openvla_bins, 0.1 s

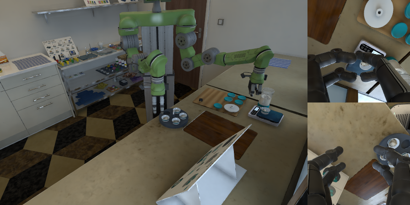R 25 25 933, 5 84 54, 3 -54 84, 57, tips 18 -37 146, 18 36 147, -18 36 147, -18 -36 147. L 608 -49 1108, 5 84 54, 26 -53 80, 0, tips 0 0 147, 18 -11 108, -18 -11 108, -18 12 109. Base. Camera 759, -5 -84 -54

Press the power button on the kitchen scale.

128 128 128 128 128 128 115 128 128 128 128 128 128 128 128 128 128 128 128 130 130 131 129 151 143 0 128 128 128 128 128 128 128 128 128 128 128 128 128 128 128
